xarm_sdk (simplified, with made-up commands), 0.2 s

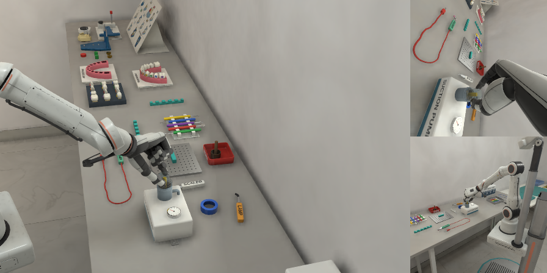R 592 -125 151, 46 -30 -84, 62 78 6, 17, tips 21 39 176, 21 91 178, 10 64 89, -14 60 80, -31 60 72. Base. Camera 40 -1182 1028, 47 71 -52, 84 -54 3
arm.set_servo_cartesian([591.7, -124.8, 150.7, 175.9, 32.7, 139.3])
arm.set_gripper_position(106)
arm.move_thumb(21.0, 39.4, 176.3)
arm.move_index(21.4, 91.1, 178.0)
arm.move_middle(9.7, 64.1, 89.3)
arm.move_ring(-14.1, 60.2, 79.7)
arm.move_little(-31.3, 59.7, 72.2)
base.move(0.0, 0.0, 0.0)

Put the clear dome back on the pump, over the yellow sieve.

arm.set_servo_cartesian([591.3, -123.7, 149.4, 175.8, 32.5, 139.3])
arm.set_gripper_position(11)
arm.move_thumb(22.7, 56.4, 172.3)
arm.move_index(23.7, 75.5, 173.4)
arm.move_middle(9.6, 63.6, 89.6)
arm.move_ring(-14.3, 60.5, 79.5)
arm.move_little(-30.5, 59.2, 72.5)
base.move(0.0, -0.1, 0.0)
